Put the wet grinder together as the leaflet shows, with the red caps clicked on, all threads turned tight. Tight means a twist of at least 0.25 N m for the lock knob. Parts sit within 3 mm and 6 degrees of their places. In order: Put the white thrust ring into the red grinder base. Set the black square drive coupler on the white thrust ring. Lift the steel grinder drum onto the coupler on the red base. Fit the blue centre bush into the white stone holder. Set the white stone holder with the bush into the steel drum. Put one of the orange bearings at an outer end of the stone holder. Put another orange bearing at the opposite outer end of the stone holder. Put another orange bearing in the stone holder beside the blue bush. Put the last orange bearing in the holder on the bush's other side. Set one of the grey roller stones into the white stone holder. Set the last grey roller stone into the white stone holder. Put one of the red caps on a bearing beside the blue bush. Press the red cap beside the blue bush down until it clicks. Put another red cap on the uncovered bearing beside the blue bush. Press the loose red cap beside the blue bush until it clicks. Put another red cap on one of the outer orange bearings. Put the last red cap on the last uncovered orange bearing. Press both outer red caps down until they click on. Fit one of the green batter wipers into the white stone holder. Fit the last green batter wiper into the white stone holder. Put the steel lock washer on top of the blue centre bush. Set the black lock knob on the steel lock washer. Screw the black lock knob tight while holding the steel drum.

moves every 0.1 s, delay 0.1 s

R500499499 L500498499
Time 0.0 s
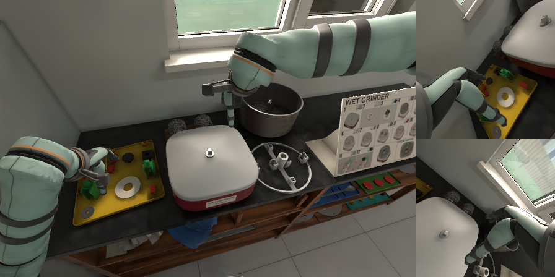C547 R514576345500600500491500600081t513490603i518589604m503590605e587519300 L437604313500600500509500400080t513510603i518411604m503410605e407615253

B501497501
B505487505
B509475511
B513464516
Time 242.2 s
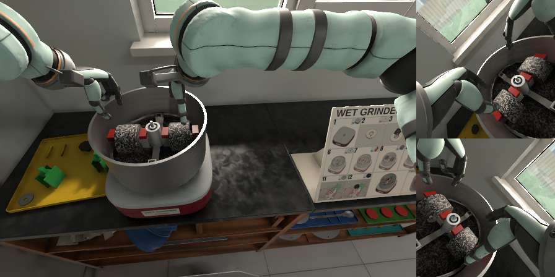C549 R485568330489599496468500595081t513489603i518589604m503589605e572528306 L448568328513599497485499401024t513486605i512436606m506464563e380529260

hold
hold
hold
hold
hold
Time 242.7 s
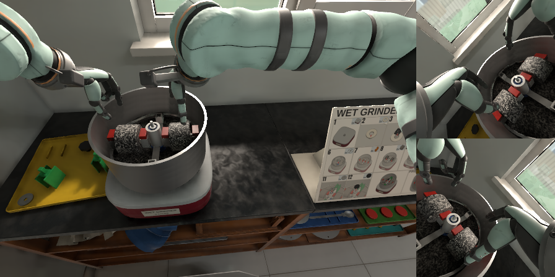C549 R485568330489599496468500595081t513489603i518589604m503589605e572528306 L448568328513599497485499401024t513486605i512436606m506464563e380529260

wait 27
Ri499500500m500492500
Ri497500500m500471494
Ri496500500m501454476
Ri496500500m502458464
Rm501476467
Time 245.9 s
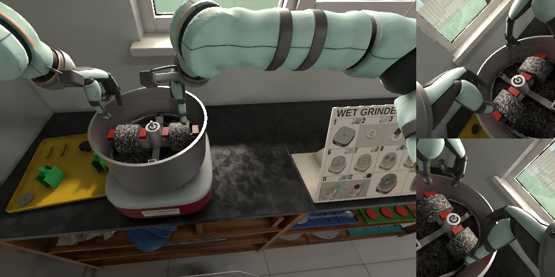C549 R485568330489599496468500595073t513489603i516589604m504561599e572528306 L448568328513599497485499401024t513486605i512436606m506464563e380529260

hold
hold
Rm501499495
R501501499t500508501i500496501 L501501499t500496500i500505500
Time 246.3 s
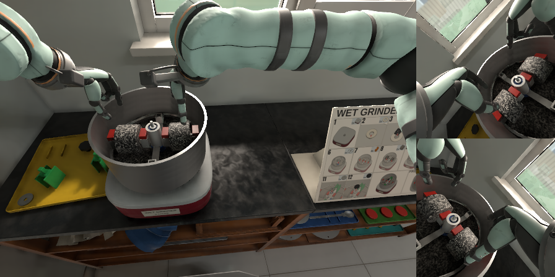C549 R485568330489599496468500595061t513489603i513589604m505537566e572528306 L448568328513599497485499401024t513486605i512436606m506464563e380529260

R501511498t500512501i500491501 L501511498t500490500i500511500
R501519498t500514501i500489501m500500499 L501519498t500488500i501512500
R501521498t500513500i500487500 L500519499t500489500i500507500
R501518498t499512500i499487500 L500514499t500495500i500505500
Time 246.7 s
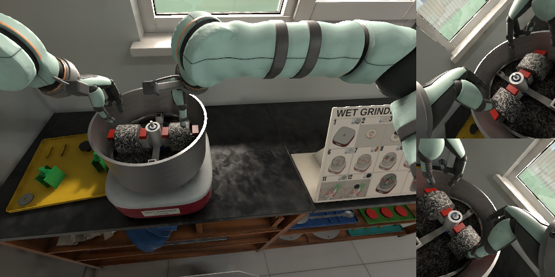C549 R485573330489599496468500595046t513500604i513580605m506536563e572531306 L448573327513599497485499401012t513479605i513444606m506464562e380531260

Rt499513500i499487500 L501508498t500500499i500502499
R501501499t500513500i500487500 L501503498t500499500i500502500
Rt500510500i500488500 L501500499
Rt500508500i500488500 L501500499
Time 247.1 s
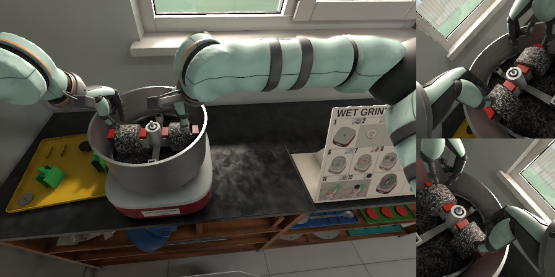C549 R485578330489599496468500595023t512515605i512565605m505536562e573534307 L448578327513599497484499401005t513474604i513449605m506464563e379533260

Rt500509500i500492500 Lt500499500
Rt500503500i500495500
Rt500504500i500496500
Rt500501499
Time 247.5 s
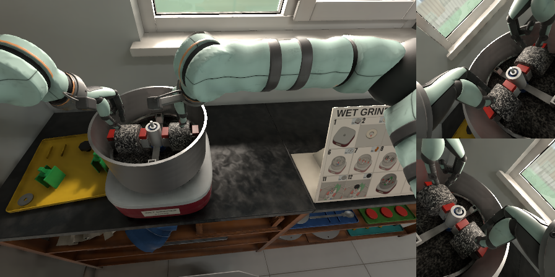C549 R485578330489599496468500595008t512524605i513554605m505536562e573534307 L448578327513599497485499401004t513473605i513449606m506464563e379533260

Rt501514495i502485495m500500499
Rt500502500i500499500m499500500
Rt501512496i502488495m500500499
Rt500494502i499507502
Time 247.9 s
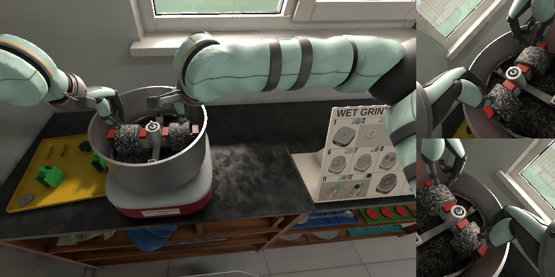C549 R485578330489599496468500595000t513532602i514544603m505536562e573534307 L448578327513599497485499401003t513473605i513449606m506464563e379533260

Rt500496502m500500501
Rm500500501
hold
hold
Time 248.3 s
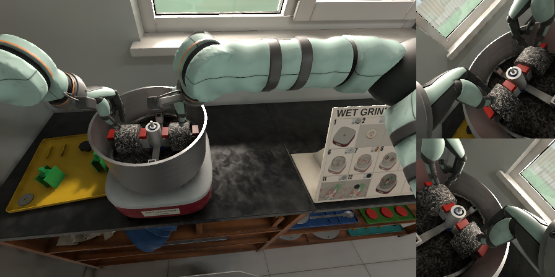C549 R485578330489599496468500595003t513528604i513550605m505536562e573534307 L448578327513599497485499401003t513473605i513449606m506464563e379533260

hold
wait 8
R501506500 L502506499
R501514501 L502513499501500500500
R500514501 L502513500
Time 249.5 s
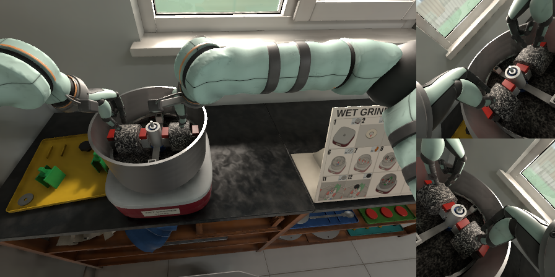C549 R485580330489599496468500595004t513527605i513551605m505537563e573535307 L448580327512599497484499401003t513473605i513449606m506464563e379534261

R500510500 L501509500
R501509499500499500500 L501509500
R500513500 L501513500
Rt500500499 L501513501
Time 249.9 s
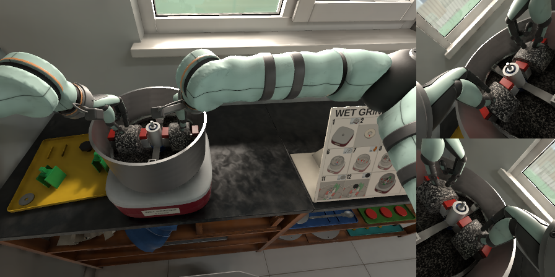C549 R484583332488599497467499594004t513527605i513551605m505537563e572538309 L448583329513599499485501401004t513473605i513449606m506464563e379536263

Ri500501501
R500513502 Lt500499500i500499500
Rt500501500i500501501
R500511500t500503499i500499500 L501510501t500501500i500497500
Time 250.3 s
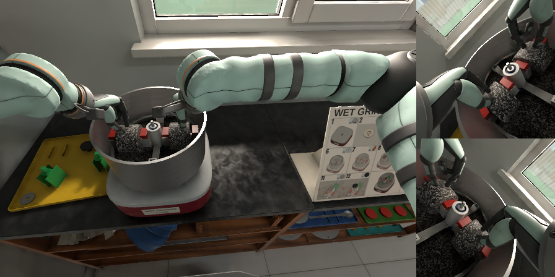C549 R484583333488599498467498594004t513527604i513551605m505537563e572539310 L448583330513599499485501401004t513473605i513449605m506464563e379537264

R500504500t500502500i500500499 L501503500i500497500
R501497499t500499500i500501500 L500496499499500501500i500496500
R506495497502502495500i500502500 L495494496502498505500t500502500
R512495494507505492500t500498501 L491494491506496510500i500499500
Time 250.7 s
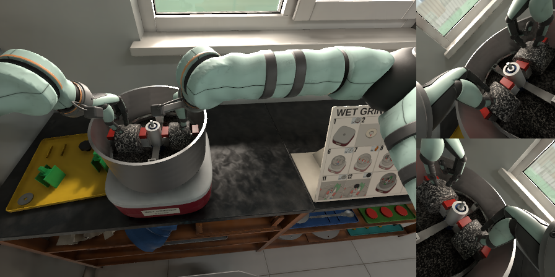C549 R485582331489599497467500595004t513527604i513551605m505537563e573537307 L448582328511599498485500401006t513474605i513446605m506464563e379535261

R515495490509506490500 L489495488507495511500i500501500
R515496490509506490500 L489496489507494511500
R514498492508506490500 L489498491506494512500
R512500495507505490500 L490501493506495511500
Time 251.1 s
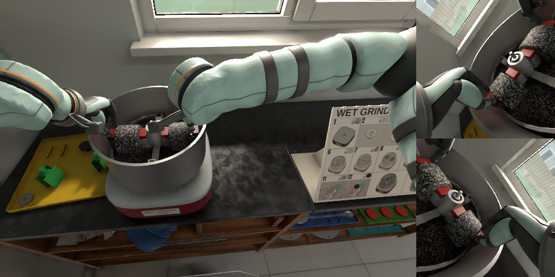C549 R491581329504599510475491596007t513525605i513553605m505537563e570530307 L442581324494599509493508401007t513475604i513447605m506464563e379533259

R508507498504503494500 L494508496504497507500
R503514499 L499513498
R501514499 L501513500
R501510500 L501510500
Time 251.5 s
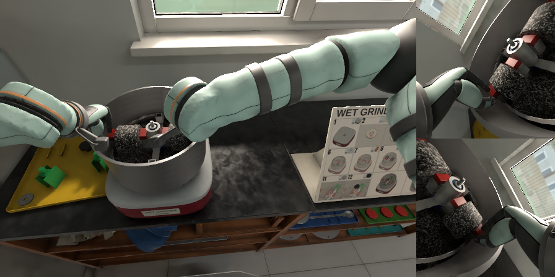C549 R494585328512598515478488597007t513525605i513553605m505537563e567528306 L440585323486598513496512401007t513475604i513447605m506464563e379534260

R502512500 L501510500
R502517502 L500512501i500500501
R502517503i500499501 L499513503
L499513503
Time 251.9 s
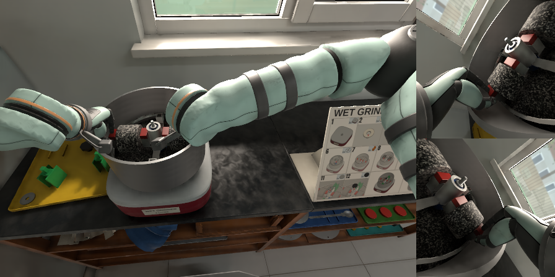C549 R494587330511598517478485596007t513525605i513554604m505537563e566530309 L439586325485598515496515401007t513475604i513446605m506464563e378536263

R501513503 L499515504
R501511503 L499517504i500502500
hold
Li500502500
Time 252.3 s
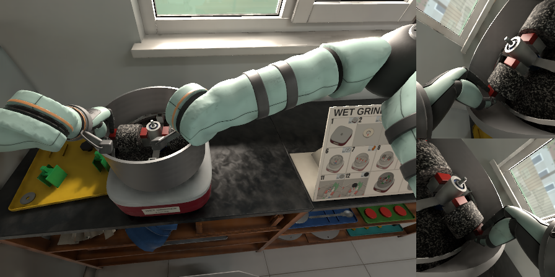C549 R494586330511598518478485596007t513525605i513553605m505537563e567530309 L439587326485598516496516401007t513475604i513446605m506464563e378537263

hold
hold
R501506502 L500507501i500502501
R501500501 L500499500
R501497501 L500496501
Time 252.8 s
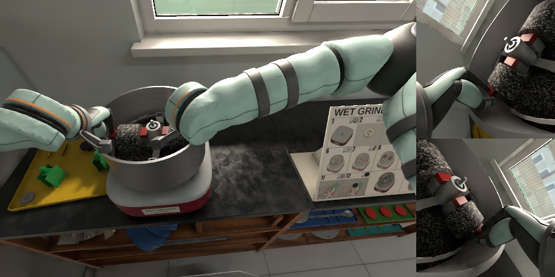C549 R494586329511598517478486597007t513525605i513553606m505537563e567529308 L439586324486598515496515401007t513475604i513446606m506464563e378536262

R501495499 L501494499i500502500
R501495497
Li500499500
hold
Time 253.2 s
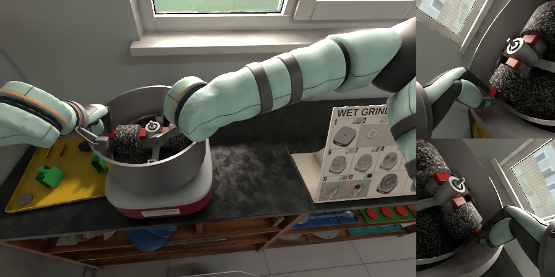C549 R494585328512598515478488597007t513525605i513553606m505537563e567527306 L440584323486598513496512401006t513475604i513449606m506464563e379534259

L501499499i500498499
hold
hold
L501500499
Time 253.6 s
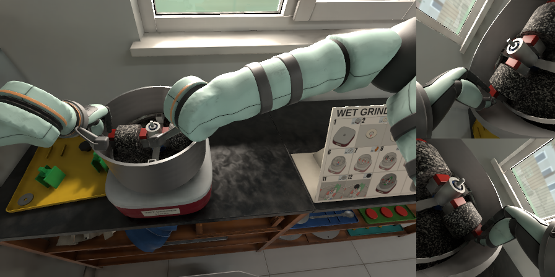C549 R494585328512598515478488597007t513525605i513553606m505537563e567527306 L440584323486598513496512401007t513475604i513447605m506464563e379534260

R501500499 L501500499
hold
hold
hold
R500499501498500499500t500497500i500504500 L502499502497499500500t500506500i500493500
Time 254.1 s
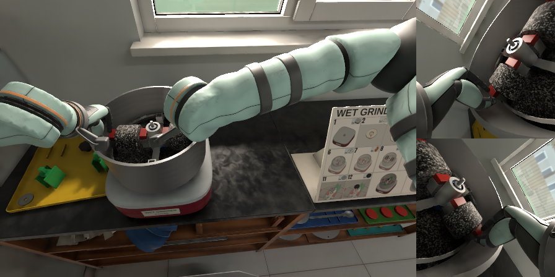C549 R494585328512598515478488597007t513525605i513553606m505537563e567528306 L440585323486598513496512401007t513475604i513447605m506464563e379534260

R499500504496500499500t500491500i500510500 L502499504495499500500t500511500i500488500
R499500506494501499500t500489500i500511500 L502499506494500501500
R499500506493501498500t500492499 L501500507494500501500
R499500505494500498500 L502499506494499501500
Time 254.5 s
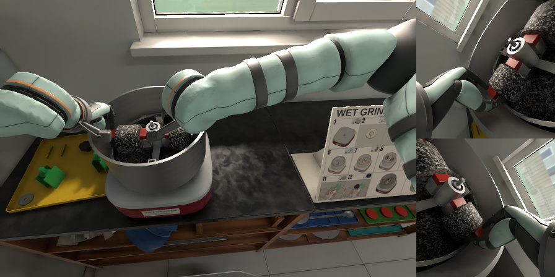C549 R494585330513599509479494597018t513518605i513560606m505537563e567528306 L440585325485599506496506400020t513483605i513437605m506464563e380534262

R500500504495500499500 L502499504495499501500
R501503502t500499500 L502503502497500500500
R501506500 L501506500
R501508499 L501507499
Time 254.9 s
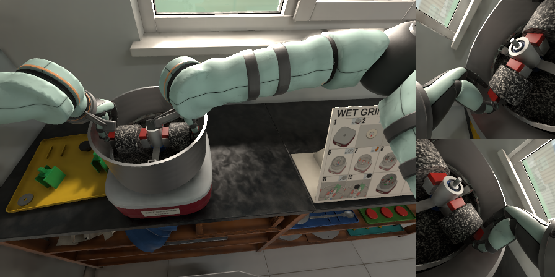C549 R493586331515599502479502598023t513514604i513564606m505537563e566529307 L440586327485599499497498400024t513486604i513435605m506464563e382534265

R501507499 L500507499e501502502
R501504499500500500500 L501504499
hold
hold
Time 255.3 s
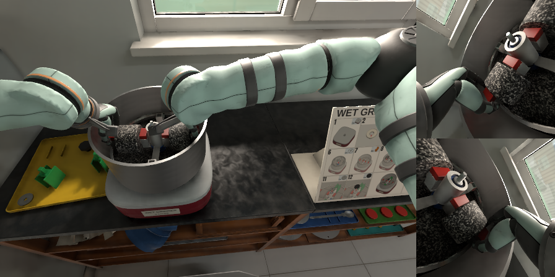C549 R493589332515599502479502598024t513514604i513564606m505537563e566531307 L440589327485599499497498400024t513486604i513435605m506464563e382535266

hold
hold
hold
R501498498 L500498498
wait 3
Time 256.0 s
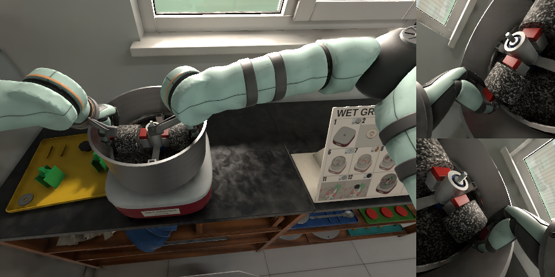C549 R493589331515599502479502598024t513514604i513564606m505537563e565531307 L440589327485599499497498400024t513486604i513435605m506464563e382535265

Rt500505500i500494500 Lt500494500i500505500
Li500510500
Rt500505500i500493500
Rt500504500i500494500 Lt500496500i500499500
Rt500500499i500497499 Lt500498500i500501500
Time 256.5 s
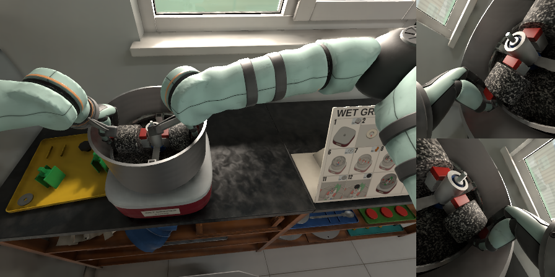C549 R493589331515599502479502598018t513518605i513560606m505536562e565531307 L440589327485599499497498400016t513481605i513440605m506464563e382535265

Rt500503499i500495498m500500499 Lt500497499i500503499m500500498
R501498499m500500498 L501498499i500506499
R501497499m500500497 L501497499m500500497
R501496499 L501496499
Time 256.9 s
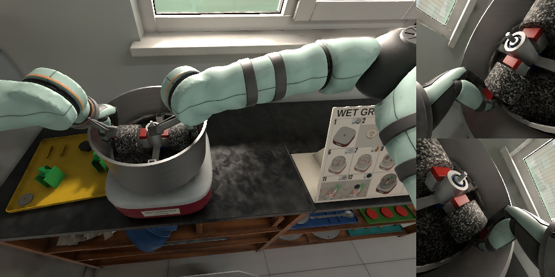C549 R493589331515599502479502598017t513518604i512558605m505537562e566531307 L440589327485599499497498400016t513480604i512440605m506464561e382535265

R501495498i501496500m500500498 L501495498t500497500i501504500m500500498
hold
hold
hold
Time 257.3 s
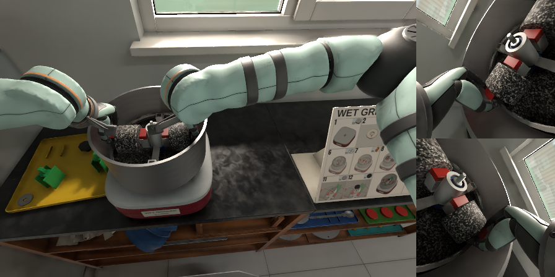C549 R493588331515599502479502598017t513518604i513559606m505537559e566531307 L440588326485599499497498400016t513481604i513440606m506464559e382534265

hold
R501498499 L502498499
R501499499 L502499499
R501501498 L501500499
R501501498 L501501499
hold
